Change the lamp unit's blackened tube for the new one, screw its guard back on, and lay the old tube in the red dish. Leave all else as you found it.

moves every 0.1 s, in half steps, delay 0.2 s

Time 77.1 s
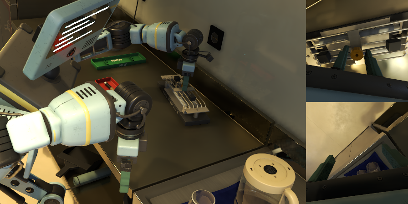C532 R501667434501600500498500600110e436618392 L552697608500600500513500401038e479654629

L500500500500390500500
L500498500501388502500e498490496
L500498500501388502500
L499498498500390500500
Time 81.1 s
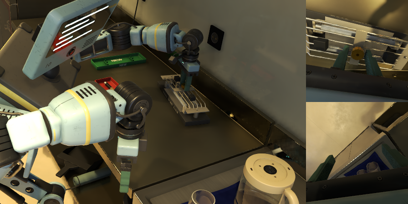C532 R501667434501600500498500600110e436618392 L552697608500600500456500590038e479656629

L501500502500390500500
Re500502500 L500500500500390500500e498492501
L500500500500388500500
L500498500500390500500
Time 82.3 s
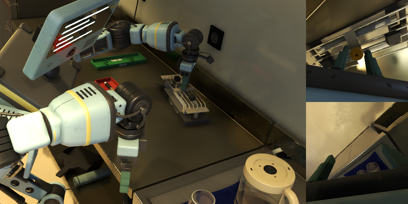C532 R501667434501600500498500600110e436618392 L552697608500600500482500402038e479654629

L500500500500390500500
L500500500501390502500
L500500500501390502500e498490496
L500500500500390500500
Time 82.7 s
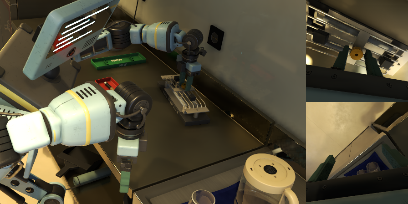C532 R501667434501600500498500600110e436618392 L552697608500600500561500421038e479654629

L500500500500390500500
L498502501500390500500
L500500500500404500481
L500500500500482500500
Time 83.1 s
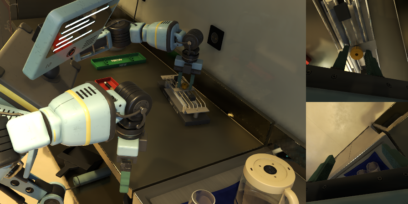C532 R501667434501600500498500600110e436618392 L552697608500600500600500503038e479653629

L500500500500566500500
L501500502500604500500
L501500502500610500500
L501500502500610500500e500500500
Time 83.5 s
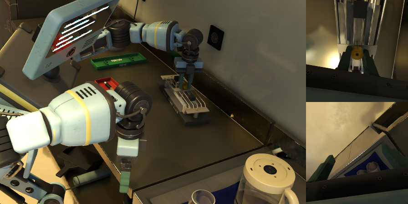C532 R500667434501600500498500600110e436618392 L552697608500600500600500497026e479654629

L503500501500612500500
L503500501500610500504
L503500501500610500500
L503500501500612500500
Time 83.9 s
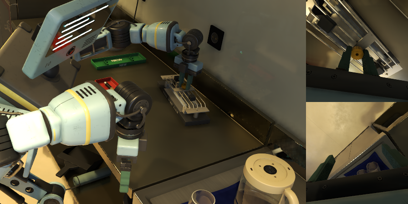C532 R500667434501600500498500600110e436617392 L552697608500600500565500424026e479654629

L503500501499612498500
L503500501499610498500
L504500498499612498500e499496498
L504500498499610498500
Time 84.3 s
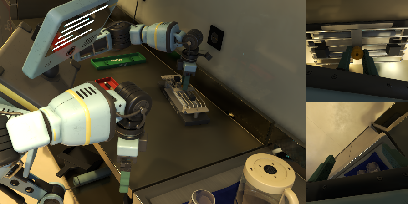C532 R500667434501600500498500600110e436618392 L551697608500600500498500400026e479655629

L504500498500610500500
L504500498500612500500
L504500498499612498500
L501500497497610499500
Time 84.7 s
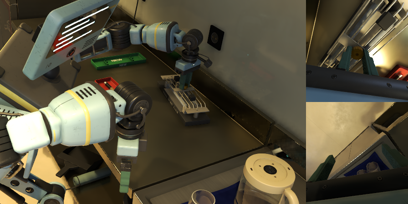C532 R500667434501600500498500600110e436618392 L552697608500600501418500443026e479655629

L501500497498612501500
L501500497498612501500
L501500497500610500500e501500502
L501500497500610500500
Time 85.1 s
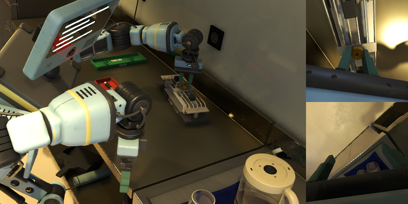C532 R501667434501600500498500600110e436618392 L552697609500600500401500513026e479656629

L501500497498610501500
L501500497498610501500
L499500498500604500500
L499500498500566500500
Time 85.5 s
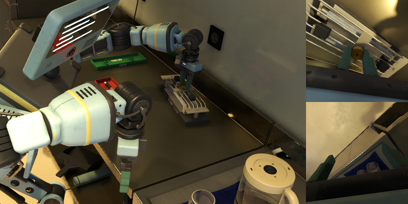C532 R501667434501600500498500600110e436618392 L552697608500600500443500582026e479657629

hold
hold
hold
L499500498500454500512e500492500
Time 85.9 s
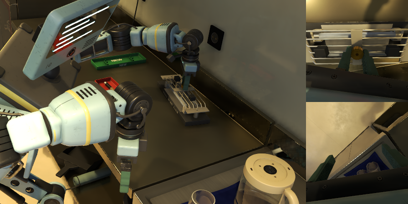C532 R501667434501600500498500600110e436618392 L552697608500600500489500599026e480657629

L499500498500406500500
L500500500500390500500
L501502502500390500500
L501500502500388500500
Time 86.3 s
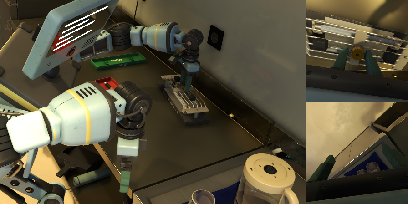C532 R500667434501600500498500600110e436618392 L552697608500600500447500585038e479657629

L500500500500388500500
Re500502500 L500500500500390500500e498492501
L500500500500390500500
L500498500500388500500
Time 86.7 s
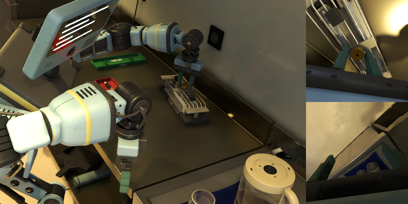C532 R501667434501600500498500600110e436618392 L552697608500600500404500528038e479657629

L500500500500388500500
L500500500500390500500
L500500500500390500500
L500500500502392499500e497490499
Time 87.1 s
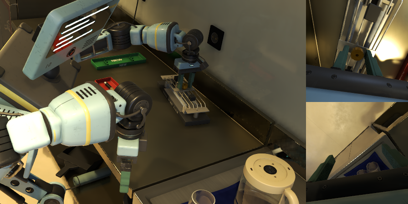C532 R501667434501600500498500600110e436618392 L552697608500600500421500438038e479656629

L500500500502390499500
L500498500500390500500
L500500500500390500500
L500502500500390500500
